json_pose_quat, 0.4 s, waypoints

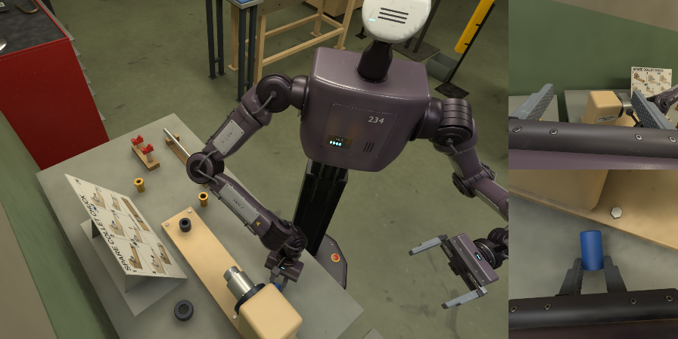R 376 -113 839, 33 -9 -94, -25 -97 0, 28. L 438 199 1237, 53 -84 -11, -83 -54 11, 110. Base. Camera 814 -148 1928, -64 -10 -77, -22 98 5
{"right": {"position": [0.376, -0.113, 0.839], "rotation": [0.024, 0.977, -0.125, 0.172], "gripper": 0.028}, "left": {"position": [0.438, 0.199, 1.237], "rotation": [0.351, 0.672, -0.325, 0.565], "gripper": 0.110}, "base": [0.000, 0.000, 0.000]}

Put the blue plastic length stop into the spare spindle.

{"right": {"position": [0.360, -0.123, 0.863], "rotation": [-0.001, 0.983, -0.087, 0.165], "gripper": 0.000}, "left": {"position": [0.438, 0.200, 1.237]}}
